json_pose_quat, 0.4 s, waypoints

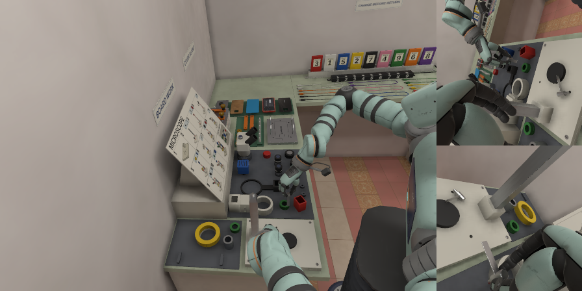R 434 -66 910, 0 -1 -100, 70 72 0, 2, tips 13 28 104, 14 49 106, 5 37 57. L 428 219 1002, 36 -1 -93, -4 100 -3, 40, tips 13 -13 104, 17 -66 106, 4 -66 105. Base. Camera 275 596 1681, 42 -66 -62, -88 -45 -12
{"right": {"position": [0.434, -0.066, 0.910], "rotation": [0.001, 0.376, 0.927, -0.003], "gripper": 0.002, "thumb": [0.013, 0.028, 0.104], "index": [0.014, 0.049, 0.106], "middle": [0.005, 0.037, 0.057]}, "left": {"position": [0.428, 0.219, 1.002], "rotation": [0.184, -0.021, 0.983, -0.010], "gripper": 0.040, "thumb": [0.013, -0.013, 0.104], "index": [0.017, -0.066, 0.106], "middle": [0.004, -0.066, 0.105]}, "base": [0.000, 0.000, 0.000]}

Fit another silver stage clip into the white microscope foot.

{"right": {"position": [0.441, -0.016, 0.892], "rotation": [0.002, 0.159, 0.987, -0.001], "gripper": 0.000, "thumb": [0.013, 0.031, 0.103], "index": [0.013, 0.044, 0.104], "middle": [0.005, 0.037, 0.058]}, "left": {"thumb": [0.012, -0.012, 0.105], "index": [0.018, -0.065, 0.106]}}
